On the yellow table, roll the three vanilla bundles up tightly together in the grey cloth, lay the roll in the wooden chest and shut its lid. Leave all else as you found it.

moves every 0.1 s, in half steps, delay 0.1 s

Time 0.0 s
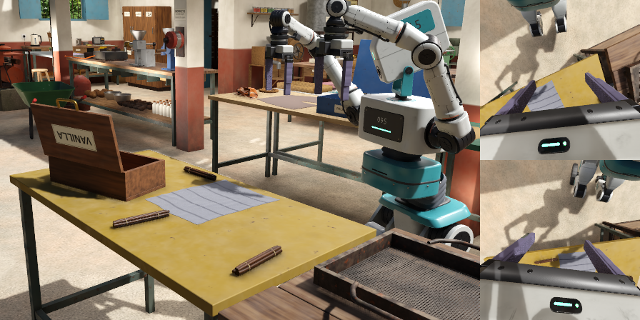C515 R537567730500600500544500410128e583527782 L572558645500600500544500410128e640521637

hold
B501500498
B504500492
B507500483
B511500474
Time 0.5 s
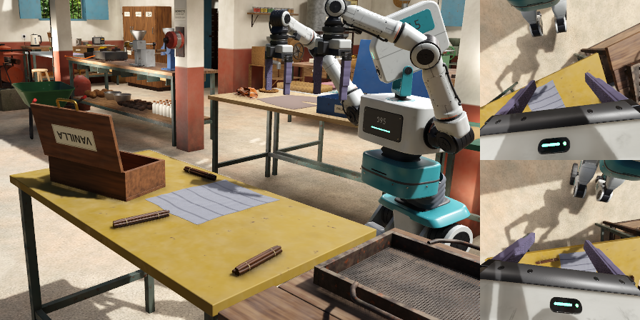C515 R536567733500600500541500409128e583527784 L568558647500600500541500409128e637521637

R499500502 L499500502 B514499466
B517499459
B520499452
B524499446
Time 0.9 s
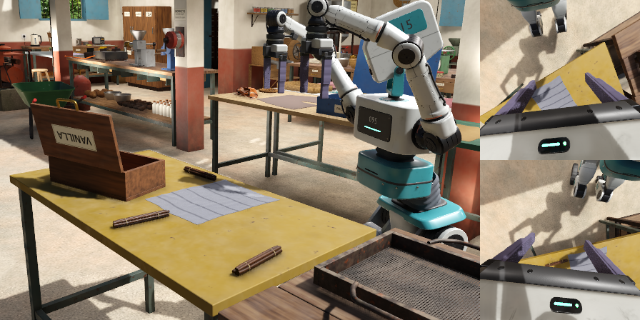C515 R532567747500600500528500404128e586527790 L553558657500600500528500404128e622521638

B526499440
R499502502 L497500501 B528499434
L499500502 B530498429
B532498425
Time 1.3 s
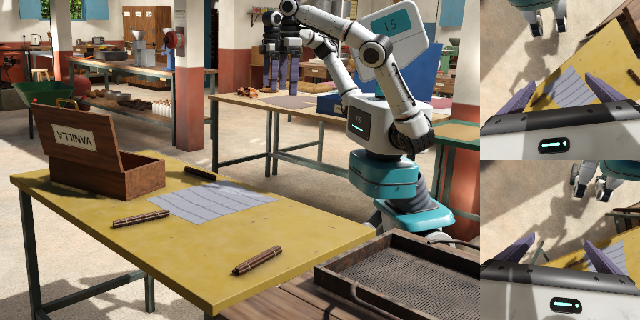C515 R531567765500600500511500401128e592528799 L535558673500600500511500401128e596522643

B533497422
R502500501 B534497420
B534497420
B534498419
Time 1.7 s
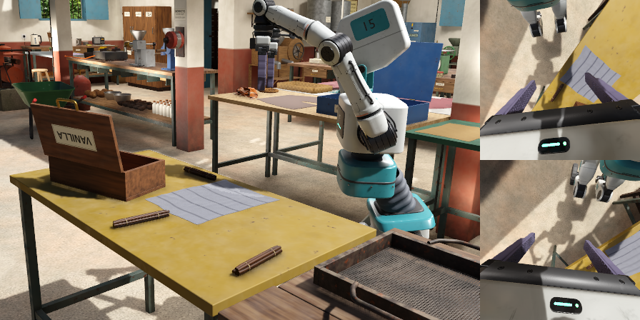C515 R535567794500600500483500401128e602528809 L514558704500600500483500401128e568522656

B534498419
B534497421
B533497423
B531498426
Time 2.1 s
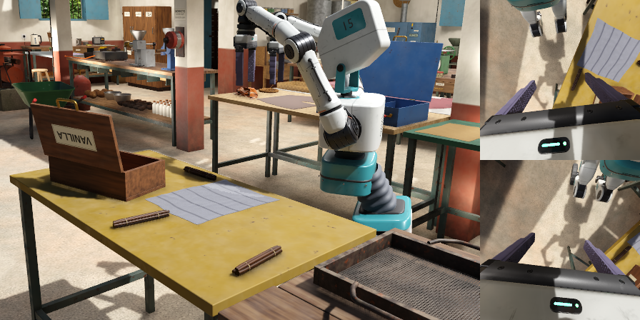C515 R544567814500600500463500407128e614528815 L504558731500600500463500407128e543522675

B529498430
B527498435
R500500500 B525499440
B523499446
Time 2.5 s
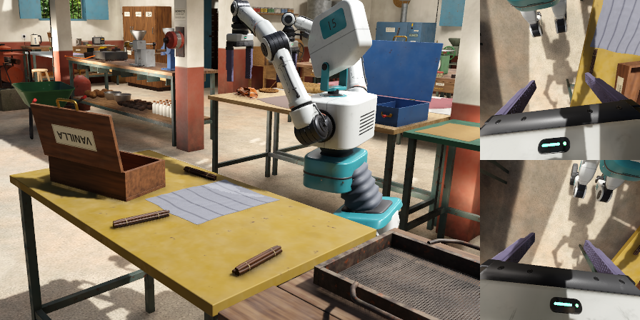C515 R556567832500600500445500417128e625528818 L500558758500600500445500417128e528522695

B520499453
B517499460
R498500499 B514500468
B510500476
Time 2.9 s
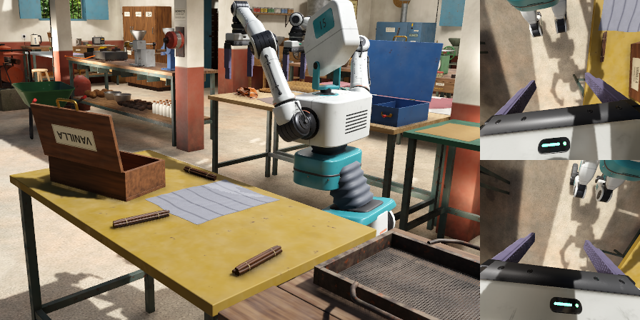C515 R565567841500600500435500424128e631528819 L500558775500600500435500424128e520522709

L499500497 B506500484
B503500493
B504500503
L498500499 B510500515
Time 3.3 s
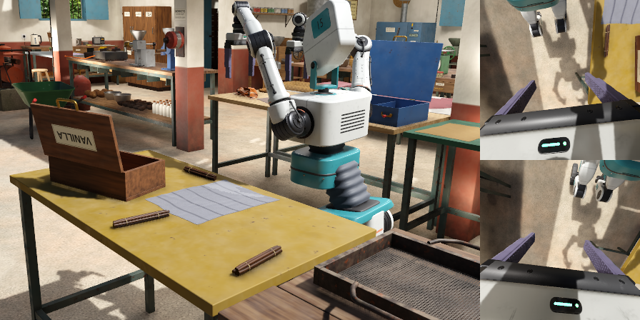C515 R566567843500600500433500426128e632527820 L500558778500600500433500426128e518521712

R497500501 B518501528
R495502502 L496502500 B527501541
B535501552
R496500500 B540502561
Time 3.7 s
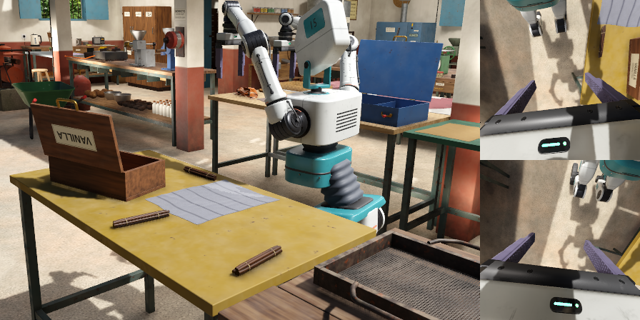C515 R543567846500600500442500419128e611527830 L485558774500600500442500419128e511521710

B544503567
B547503572
L498500499 B549503574
L498500499 B548503574
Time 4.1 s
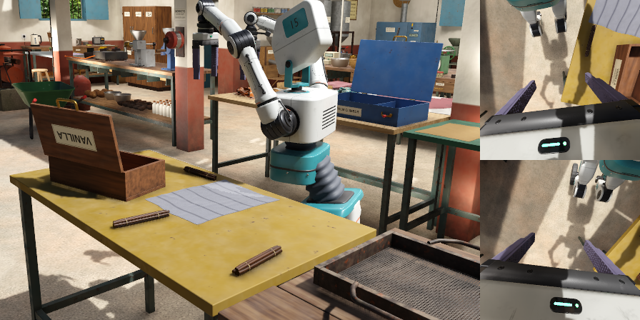C515 R500567844500600500461500408128e570527843 L459558761500600500461500408128e498521705

B546503570
B542503565
B537503557
B530502547
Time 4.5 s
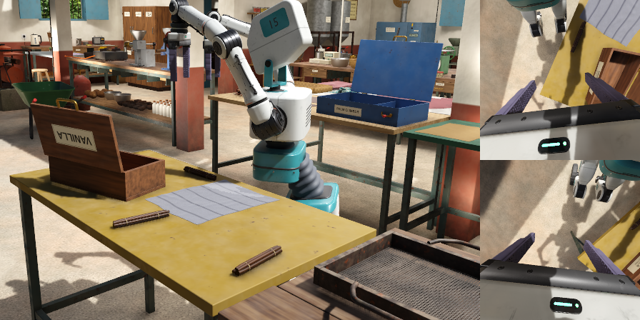C515 R462567834500600500480500402128e530527847 L438558745500600500480500402128e488521697

B523501535
L504498502 B515500523
R504500502 B506500510
L503500504 B501500506
